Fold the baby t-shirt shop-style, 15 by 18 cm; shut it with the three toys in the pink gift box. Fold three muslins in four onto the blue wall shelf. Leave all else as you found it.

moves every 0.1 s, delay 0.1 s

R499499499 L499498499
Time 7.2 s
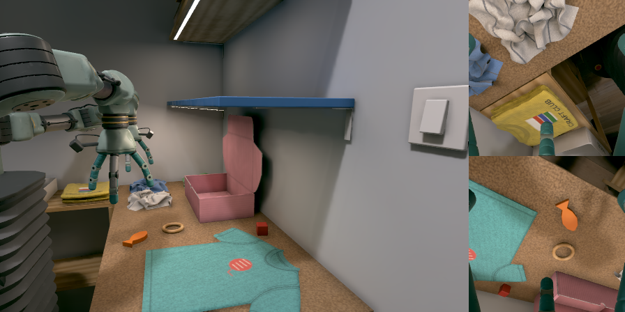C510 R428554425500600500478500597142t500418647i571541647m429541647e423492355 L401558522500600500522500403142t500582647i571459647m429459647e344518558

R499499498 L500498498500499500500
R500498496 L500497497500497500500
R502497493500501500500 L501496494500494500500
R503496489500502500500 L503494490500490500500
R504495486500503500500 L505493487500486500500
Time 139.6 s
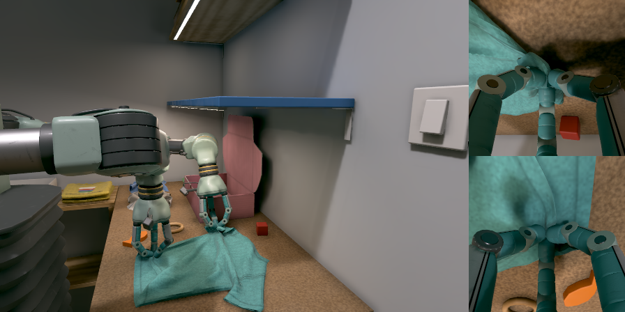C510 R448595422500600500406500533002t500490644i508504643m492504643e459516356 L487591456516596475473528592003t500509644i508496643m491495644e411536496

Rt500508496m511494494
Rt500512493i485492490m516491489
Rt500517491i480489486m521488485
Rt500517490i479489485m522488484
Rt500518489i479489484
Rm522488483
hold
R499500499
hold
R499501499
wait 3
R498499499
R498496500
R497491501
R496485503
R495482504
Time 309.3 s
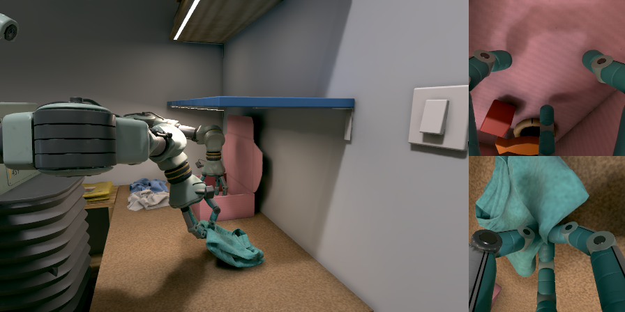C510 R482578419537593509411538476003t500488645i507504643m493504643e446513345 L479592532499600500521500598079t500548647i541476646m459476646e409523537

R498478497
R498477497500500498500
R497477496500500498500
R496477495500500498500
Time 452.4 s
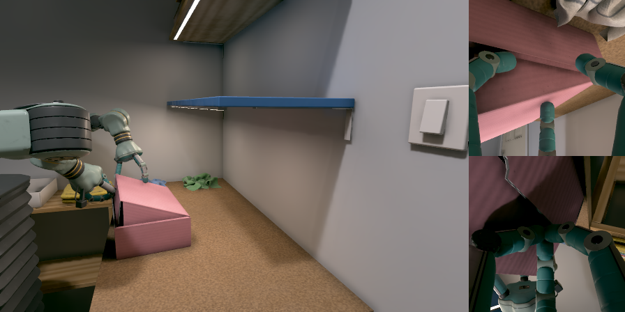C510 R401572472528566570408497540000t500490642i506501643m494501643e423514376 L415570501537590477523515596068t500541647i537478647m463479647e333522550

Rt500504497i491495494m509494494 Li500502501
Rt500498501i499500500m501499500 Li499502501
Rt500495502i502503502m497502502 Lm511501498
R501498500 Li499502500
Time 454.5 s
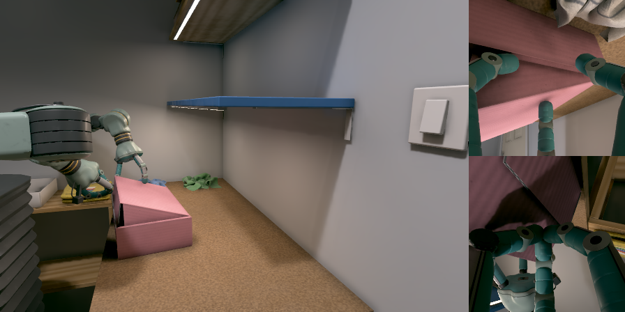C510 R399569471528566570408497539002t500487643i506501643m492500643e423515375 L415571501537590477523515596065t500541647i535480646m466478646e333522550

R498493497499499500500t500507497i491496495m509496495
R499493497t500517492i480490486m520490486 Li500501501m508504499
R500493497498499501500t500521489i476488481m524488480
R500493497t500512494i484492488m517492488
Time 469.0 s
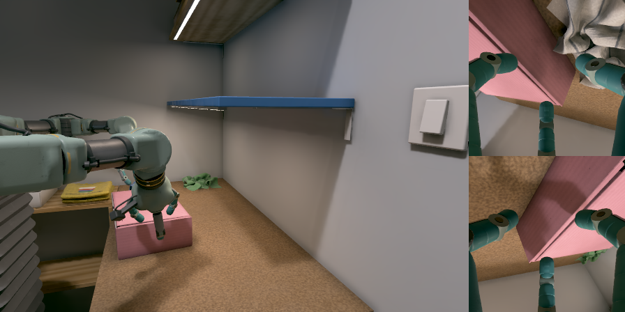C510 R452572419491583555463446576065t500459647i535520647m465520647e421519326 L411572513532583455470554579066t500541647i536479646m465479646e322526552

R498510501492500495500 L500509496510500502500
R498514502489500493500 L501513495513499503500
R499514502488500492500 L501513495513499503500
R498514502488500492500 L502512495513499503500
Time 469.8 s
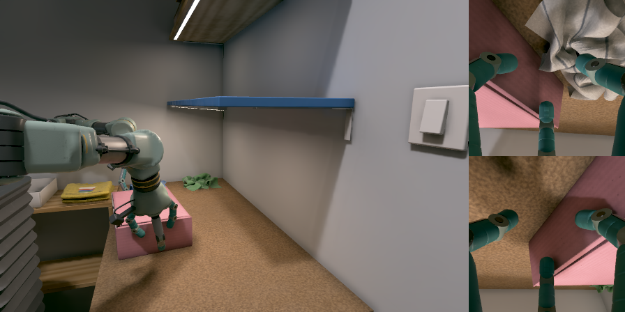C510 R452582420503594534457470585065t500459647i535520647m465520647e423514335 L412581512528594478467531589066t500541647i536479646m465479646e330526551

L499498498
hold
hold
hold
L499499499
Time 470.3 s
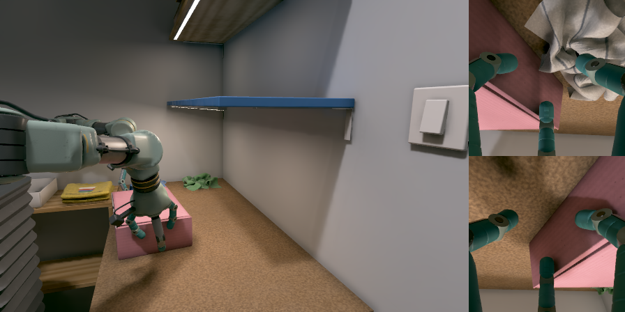C510 R452582420503594534457470585065t500459647i535520647m465520647e423514335 L412581512527594479467530589066t500541647i536479646m465479646e330526551

hold
L499499499
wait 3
R498498500 L500498498e504498499
R498498501 L500498496e505496499
R497499502 L501498496e505497499
R497500502 L500499496
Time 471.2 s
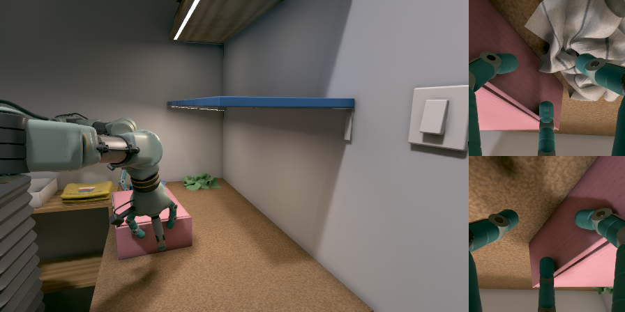C510 R452582420503594534457470585065t500459647i535519647m465520647e423514336 L412581511527594479467530590066t500541647i536479646m465479646e331525551

R497499503 L500499496
R498498503i500502500 L500498496
R498498503i500502500 L501498496
R499499499i500504500 L499499500m499500500
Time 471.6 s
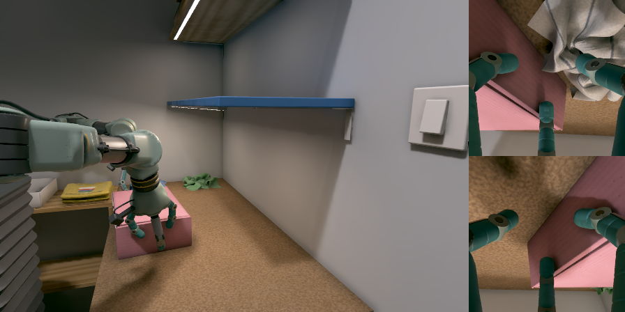C510 R451582421503594534457470585065t500459647i535518647m465520647e423514336 L412581510527594479467530590065t500541647i535480646m465479646e331525550

Ri500505500 L499499500
Ri500506500 Lm499499501
Li500498501
hold
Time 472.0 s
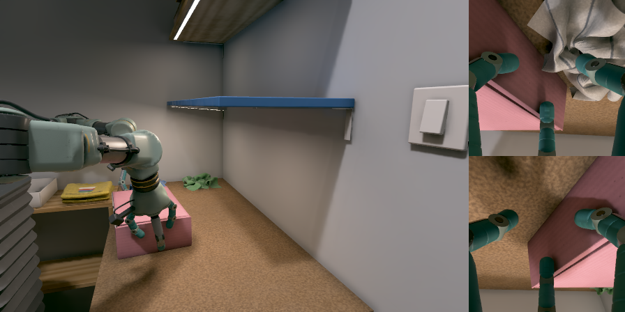C510 R451582421503594534457470585065t500459647i535519646m465520647e423514336 L412581510527594478467530590066t500541647i535481646m464479647e331525550

hold
R500498500i500504500 L501498499i500498500
R502498501 L503498499i500497500
R505498502i500504500 L506498499
R507499502 L510499500
R509499503i500505500 L514499501
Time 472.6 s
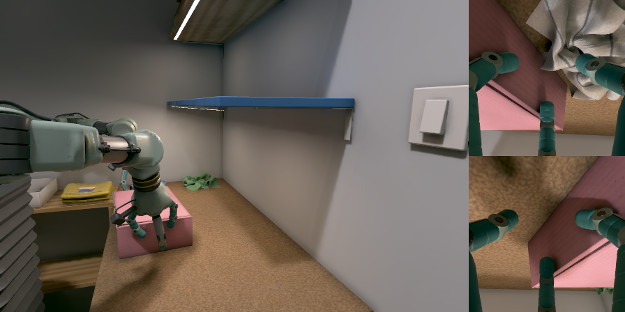C510 R452582421503594534457470585065t500459647i536520646m465520647e423514337 L413581511527594478467530590066t500541647i536480647m464480647e332525550

R511498503 L516499501m501500499
R513498503500501500500 L518498502i499496500
R513498503 L519498502501500499500
R513499504500502501500 L519498503501501499500
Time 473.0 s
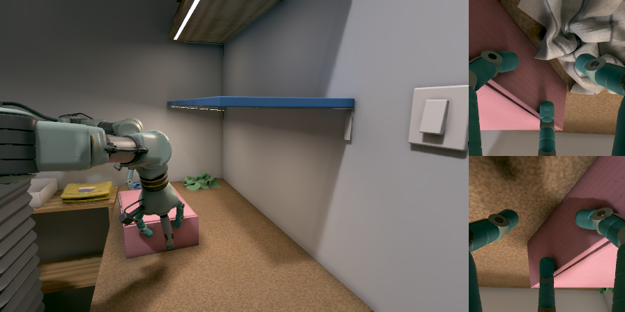C510 R457582422503594534457470585065t500459647i536520646m465520647e424515339 L419581512527594478467530590066t500541647i537481647m465480646e336525549

R513498503 L519499503i498495499
R514498504500502500500i500506501 L520499503500501500500
R514498504500502499500 L521499503500501500500i498494500m499500501
R514498504500503500500 L521498503500501500500
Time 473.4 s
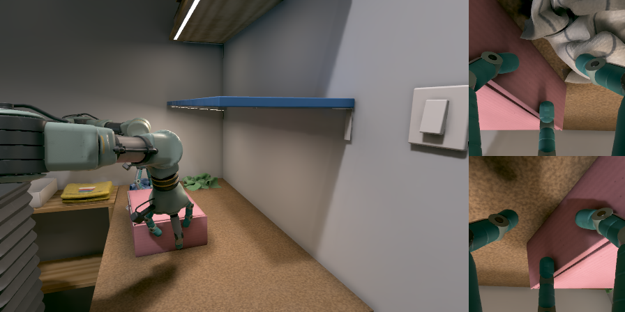C510 R462582424503594534458470586065t500459647i536520647m465520647e425516343 L426581514527594478469530590065t500541647i535481646m465480646e342526547

R515498504500503500500 L522498503501501500500
R515498504500503500500i498505500 L523498503501501500500i500494500
R515498503501503500500 L523498503500502500500i500493500
R515498504501504500500i498506499 L524498504500502499500
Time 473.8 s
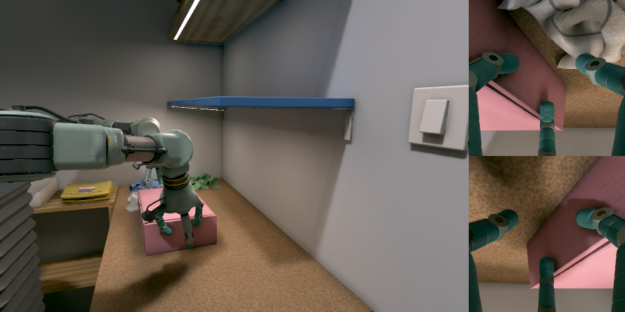C510 R469582425504594534461471587066t500459647i536520647m465520647e425517349 L435581516526594477472530591066t500541647i535481646m464480647e352526543

R516499504500504500500 L524498504500502499500
R514498504500503499500 L523498504i501494500
R512498503500503500500 L521498503500501500500
R509498502i501506500 L516498501501501500500
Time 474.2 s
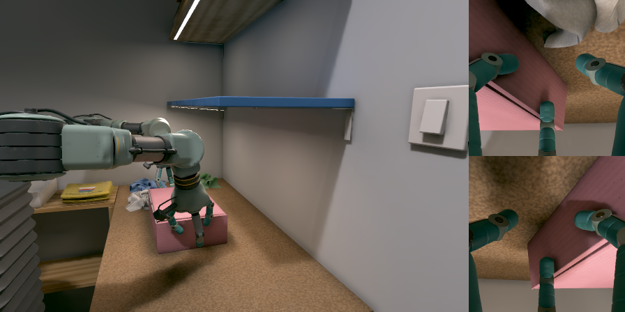C510 R475582426505594534464470588065t500459647i534520646m465520647e426517353 L443581518525594476475531592066t500541647i535480646m464480647e357526539

R505498501500502500500 L511498499501501500500
L505498498
R499498500i502506500 Li500495501
hold
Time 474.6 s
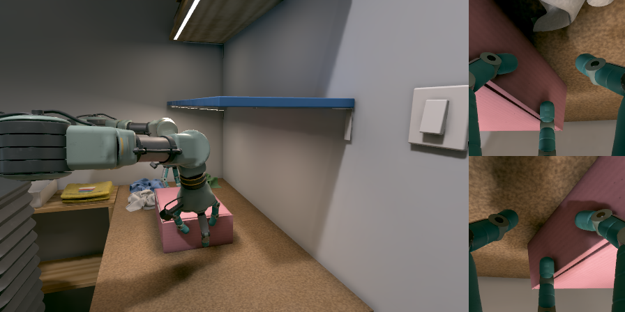C510 R478582426506594534465470589065t500459647i534520646m465520647e426518355 L448581519525594476476530592066t500541647i536479646m464480647e362525536

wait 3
R498498501
Ri502505501
hold
Li499496499 B502501500
B503501500
B504502500
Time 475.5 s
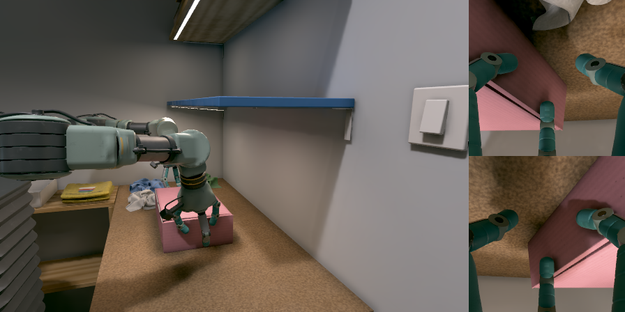C510 R479582427506594534465470589066t500459647i536521647m465520647e426518356 L449581520525594476477530592066t500541647i535480646m464480647e363525536

L500498498 B505502500
Ri499505500 B507503500
B508503500
Ri499504499 B509504500
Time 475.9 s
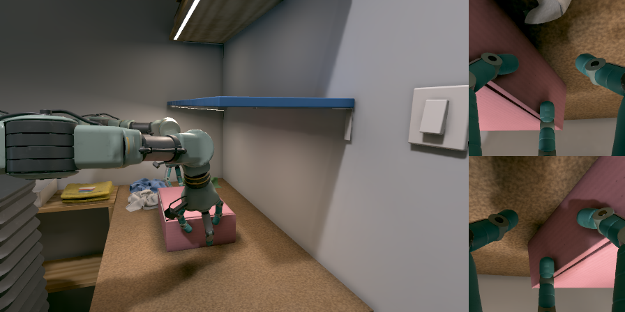C510 R481582428506594534465470589066t500459647i537521647m465520647e428518357 L451581521525594476476530592066t500541647i535480646m464480647e365525538

Li501495501 B509504500
Ri499504499 B509504500
B509504500
Ri499505500 B509504500
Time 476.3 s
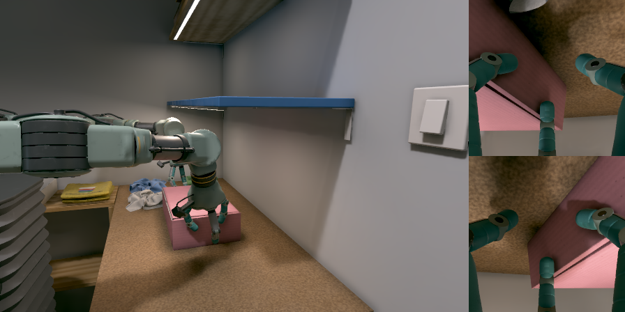C510 R484582431506594534465470589066t500459647i536520646m465520647e431518360 L454581524525594476476530592066t500541647i536479647m464480647e368525540

B510504500
B509504500
Ri499505501 B509504500
Li501496500 B508503500
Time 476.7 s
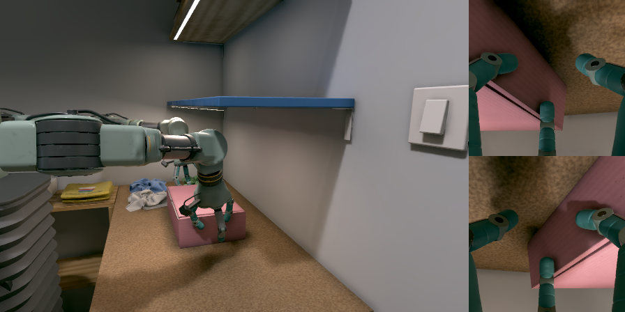C510 R488582434506594534465470589066t500459647i536520646m465520647e435518362 L458581526525594476476530592066t500541647i536479647m464480647e371525543

B507503500
B506503500
Li500496499 B505502500
B503501500
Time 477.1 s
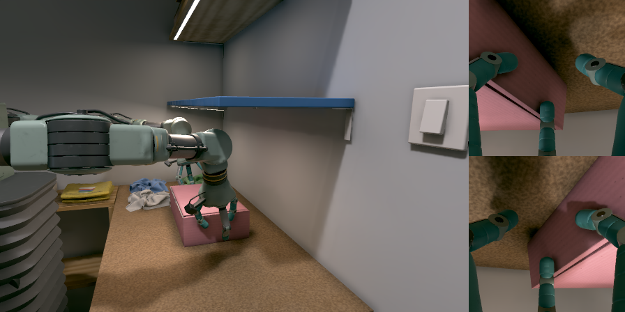C510 R490582436506594534465470589065t500459647i535520647m465520647e437518364 L460581528525594476476530592066t500541647i536480647m464480647e374525545

B502501500
hold
Ri500505500 B501500500
B502501500
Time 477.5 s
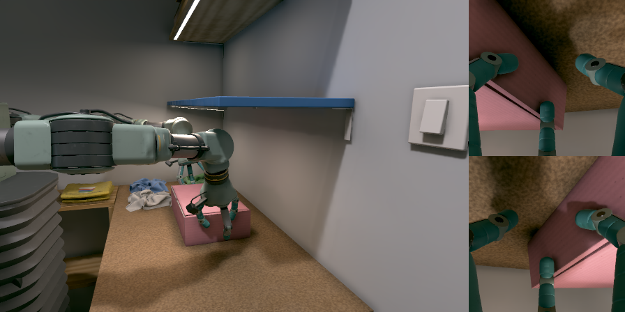C510 R491582436506594534465470589065t500459647i535520647m465520647e438518365 L461581529525594476476530592066t500541647i535480646m464480647e375525546

Li500495501 B503501500
B504502500
B506502500
B507503500
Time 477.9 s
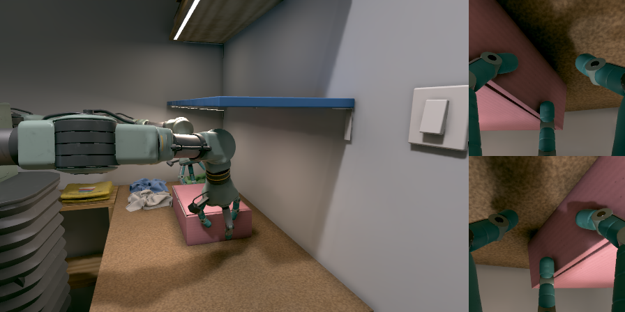C510 R492582437506594534465470589065t500459647i535521647m465520647e439518366 L462581530525594476476530592066t500541647i536480647m464480647e376525546

B508503500
B508504500
B509504500
Ri500505499 B509504500
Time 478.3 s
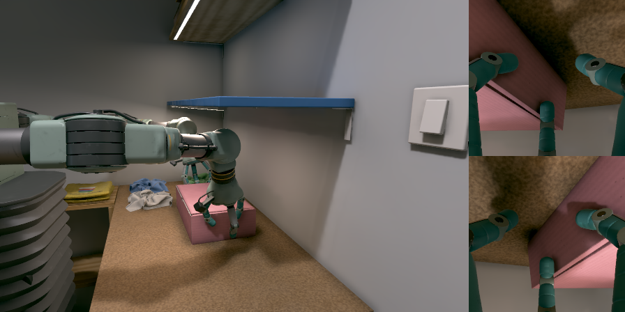C510 R495582439506594534465470589066t500459647i536521647m465520647e442518368 L465581532525594476476530592066t500541647i536480647m464480647e379525548

B510504500
B510504500
Ri500505500 B509504500
B508504500
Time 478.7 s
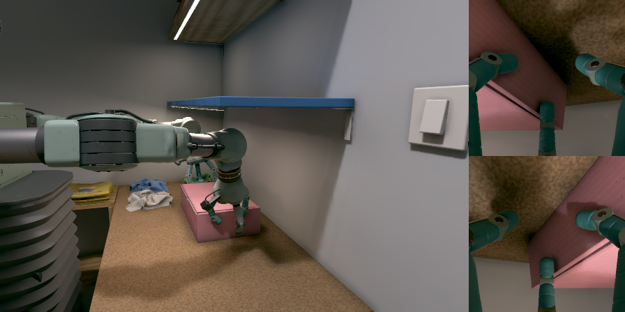C510 R499582442506594534465471589065t500459647i535520646m465520647e446518371 L469581535525594476476530592066t500541647i536480647m464480647e383525551

B508504500
B508503500
Li500495499 B507502500
Ri500505501 B505502500
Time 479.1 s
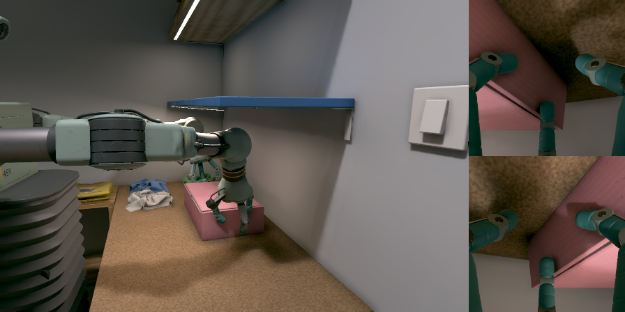C510 R502582444506594534465471589065t500459647i535520646m465520647e449518373 L472581537525594476476530592066t500541647i536480647m464480647e386525553

B504502500
hold
B501501500
Li500494501
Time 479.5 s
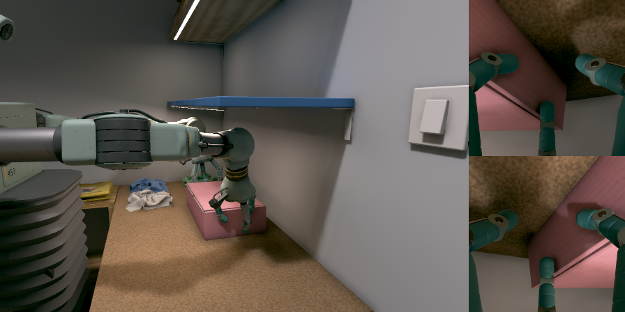C510 R503582445506594534465470589066t500459647i536521647m465520647e451518374 L473581538525594476476530592066t500541647i535480646m464480647e387525555

hold
hold
R498498502i499505500 L499498499i500495500
R497498505 L498498502
R496498511 L497498508
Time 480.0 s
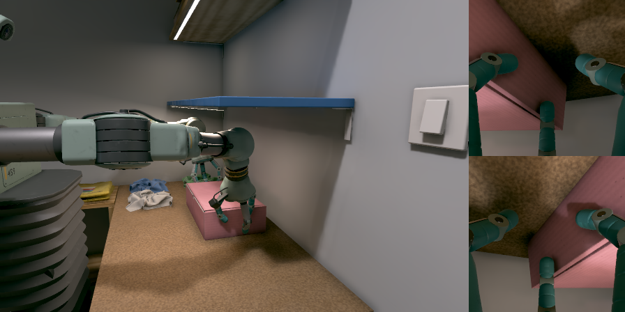C510 R503582445506594534465470589066t500459647i535521647m465520647e451518374 L473581538525594476476530592066t500541647i535479647m464480647e387525555

R494498516 L496498513
R493498520 L495498517i501495500
R493498521i500505500 L494498519
R493498522 L494498519
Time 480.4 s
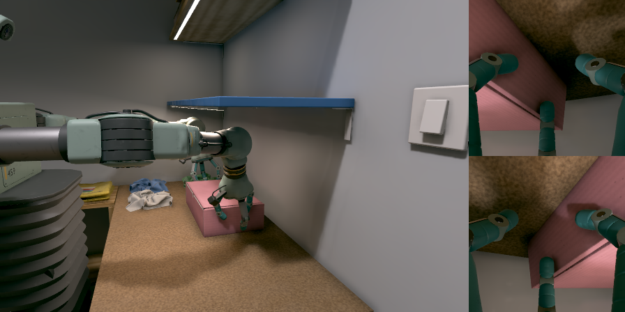C510 R502582451506594534465471589065t500459647i535520647m465520647e451518378 L472581544525594476476530592066t500541647i535479647m464480647e386525556

R493498522 L494498519
R493498522 L495498519
R493498522 L495498520
R493498522 L494498520
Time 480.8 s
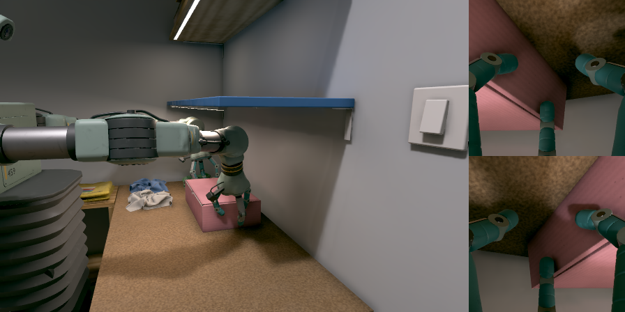C510 R500582460506594534465471589065t500459647i535520647m465520647e450518385 L470581552525594476476530592066t500541647i535479647m464480647e385525556

R493498522 L494498520
R492498522 L494498519
R493498522i500504499 L494498519i501496500
R493498521 L494498518
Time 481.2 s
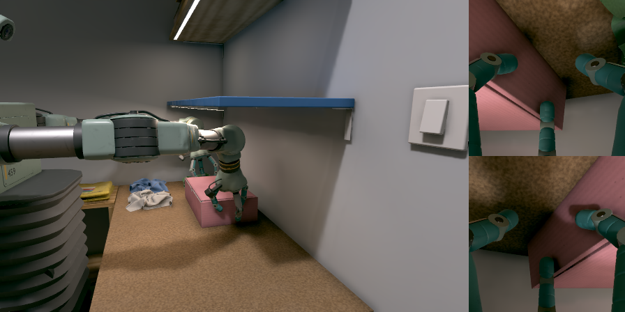C510 R498582468506594533465471589065t500459647i535520647m465520647e449519393 L468581561525594476476530592066t500541647i535479647m464480647e385524557

R493498519 L495498516
R494498514i501505500 L496498511
R495498508 L497498506
R496498504
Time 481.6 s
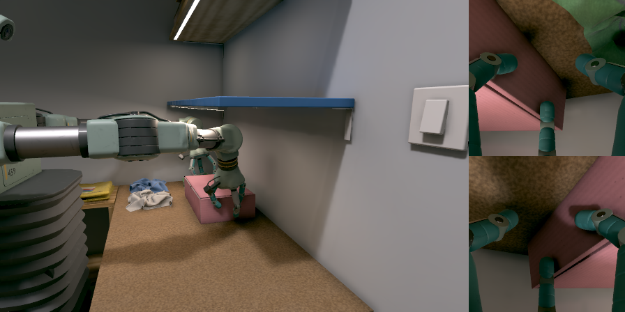C510 R497582475506594533465471589065t500459647i535520646m465520647e447519400 L467581567525594476476530592066t500541647i536479647m464480647e385524556

Li501497501
Ri501505501
Ri501506501
Ri501506501 Li500497500
R498497498 L499497499
R499495494 L498494502
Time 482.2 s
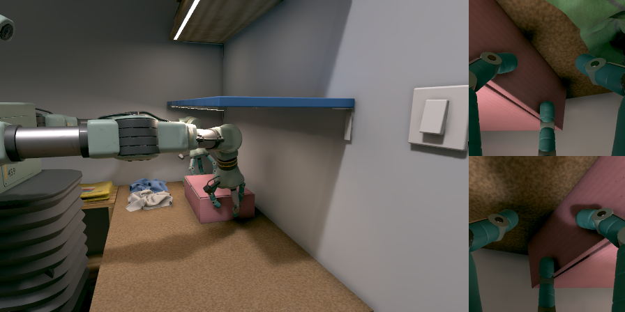C510 R497582475506594534465471589066t500459647i536521647m465520647e447519402 L467581568525594476476530592067t500541647i536479647m464480647e385524556

R501493490 L497492505
R501492488 L496491506
R501493490i500498500 L496493505i500501500
Ri500496500 Li500503500
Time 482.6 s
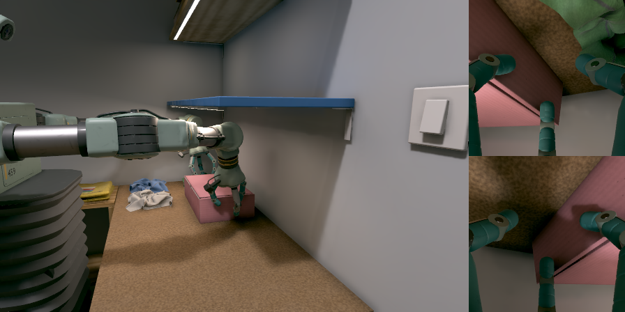C510 R497580473506594534465470589068t500459647i536526647m465520647e447518399 L466579570525594476476530592067t500541647i536476647m464480647e386523556

Ri500495500
hold
R498498498 L498498498
hold
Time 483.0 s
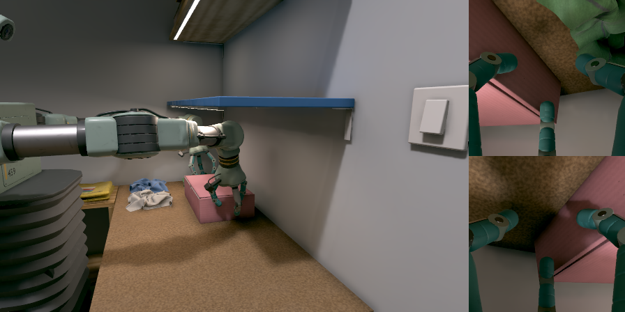C510 R498580472506594534466470589066t500459647i536521647m465520647e447518398 L466579571525594476476530592067t500541647i536479647m464480647e386522556

hold
hold
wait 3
L498497497
hold
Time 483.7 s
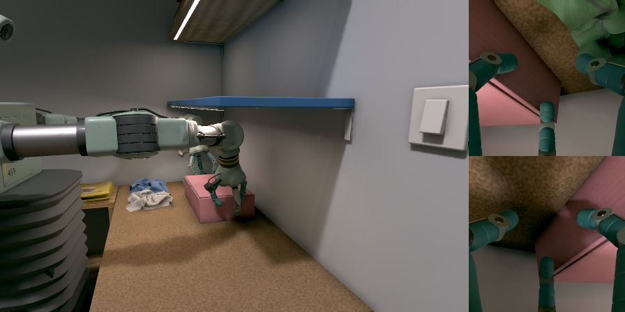C510 R498579472506594534466470589066t500459647i536521647m465520647e448518398 L466579571525594476476530592067t500541647i536479647m464480647e386522556

hold
hold
B499500500
B490500500
B476500500
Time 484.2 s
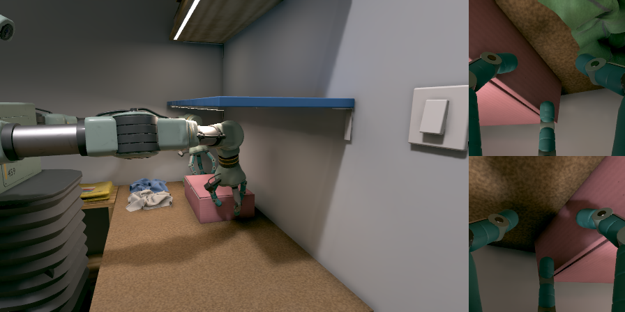C510 R498579472506594534466470589066t500459647i536521647m465520647e447518398 L466579571525594476476530592067t500541647i536479647m464480647e386522556

B465500500
B464500500
B474500501
hold
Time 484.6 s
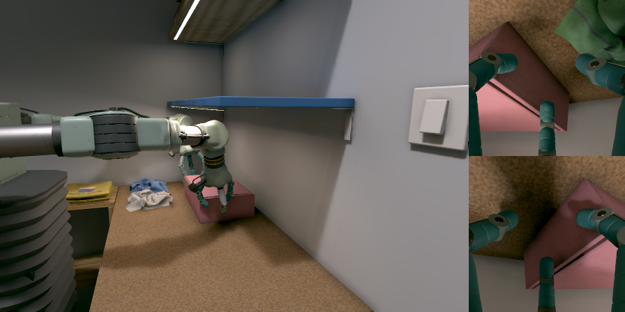C510 R485578469507594534465470589066t500459647i536521647m465520647e436517394 L453578568525594476476530592067t500541647i536479647m464480647e372522554

hold
L508506500
hold
hold
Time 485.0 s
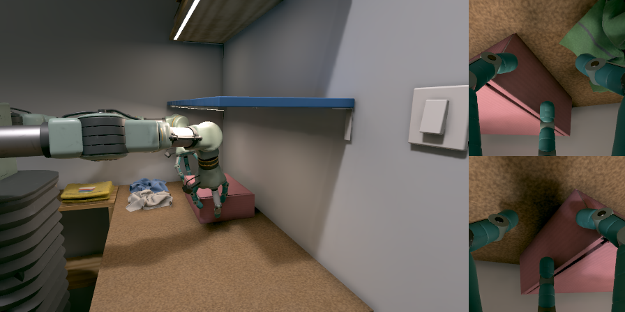C510 R484581469505594533466470589066t500459647i536521647m465520647e433518396 L452580567524594476476530592067t500541647i536479647m464480647e372522551

hold
hold
hold
hold
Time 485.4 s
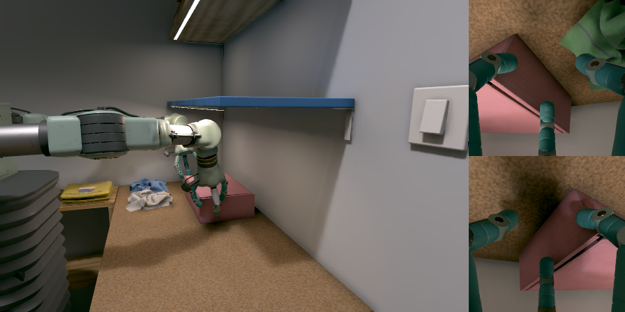C510 R482579468507594534465470589066t500459647i536521647m465520647e433517394 L450578568525594476476530592067t500541647i536479647m464480647e371522553

hold
hold
R493497496500500499500i499500499 L494497497502501499500i499501499m501500499
R487497494500499498500t500501500 L491497495503503499500t500497500i497502500m503501500
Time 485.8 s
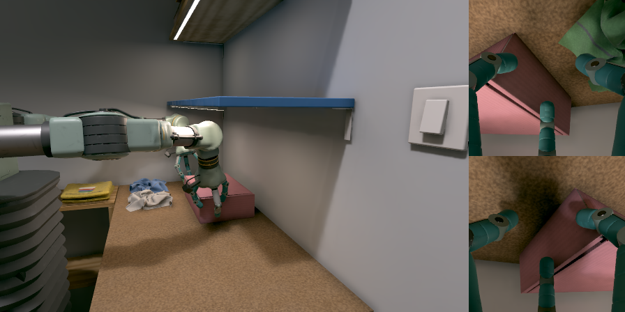C510 R483580469506594534466470589066t500459647i536521647m465520647e433518395 L451579568525594476476530592067t500541647i536479647m464480647e371522552

R476497489500498497500t500505499i494497499m505497499 L484498492506506499500t500495500i494504499m506503499
R467496486500498496500t500504500i497498500m503498500 L478498489509509499500t500497500i497501500m503501500
R459495484500497496500t500505499i495497499m506497499 L472497487512511499500t500496499i495503499m505503499
R455493484501496495500t500511497i487493496m513493496 L470496485513513499500t500490498i488507497m512507497
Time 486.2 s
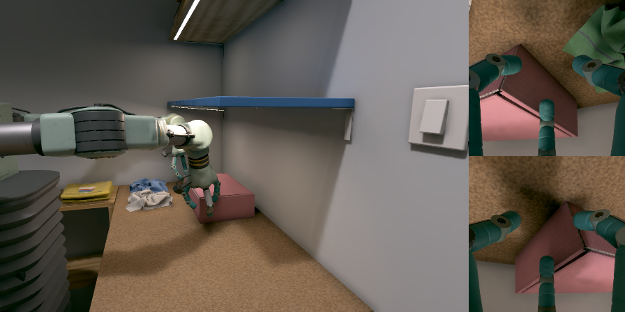C510 R476579466509594533463472589059t500463646i532519646m468519646e435515384 L446579566525595481483523596058t500537647i532482646m468482646e363522557

R457494486500494495500t500502500i498499500m502499500 L471495485513513500500t500498500i498501500m502501500
R464494489500494496500t500506499i493496499m507496499 L474496486512513501500t500493499i491505498m508505498
R473495494499493497500t500497502i504502502m496502502 L479496488510512501500t500501501i503498502m497498502
R481495499499493498500t500502500i497498500m503498500 L483496489509511502500t500498500i497502500m503502500
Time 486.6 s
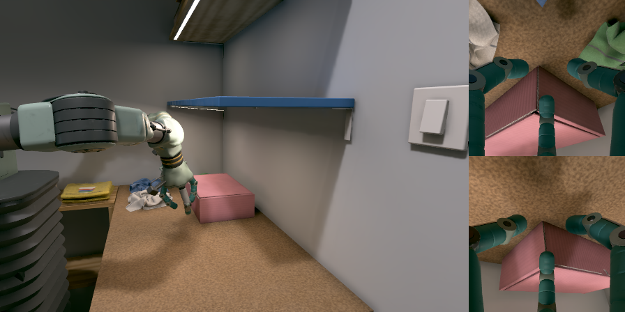C510 R460577461513593534455475586045t500469645i526515645m474515645e435510373 L435578561523597494499506600044t500532646i525485645m474485645e351520563

R484495505499492498500t500499501i502501501m498501501 L485496489508511503500t500501501i503498501m498499501
R484495511499491498500t500502500i497498500m503498500 L486495489508511503500t500498500i496502499m503502499
R484494518500490497500t500501501i501500501m499501501 L486495489508510504500t500499501i501500501m499500501
R483494525500490497500t500503499i496498499m504498499 L486494490507510505500t500498499i496502499m503502499
